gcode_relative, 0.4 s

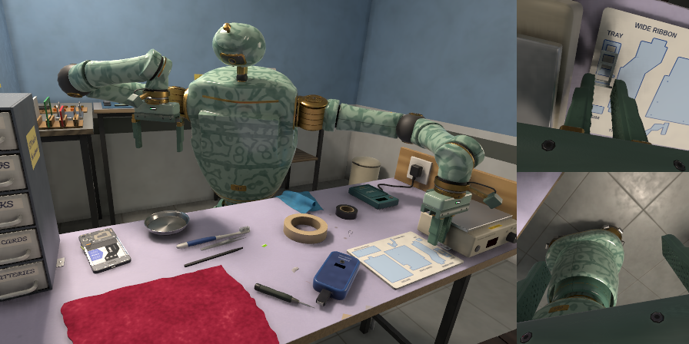R 411 -184 176, 0 -1 -100, 1 -100 1, 110. L 505 559 32, 1 1 -100, 58 -81 0, 18. Base. Camera 1220 203 419, -93 -12 -34, -14 99 5

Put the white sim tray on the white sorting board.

T2 G91 G1 X2.4 Y1.6 Z-7.5 A-0.1 B0.2 C-0.3 S16.5
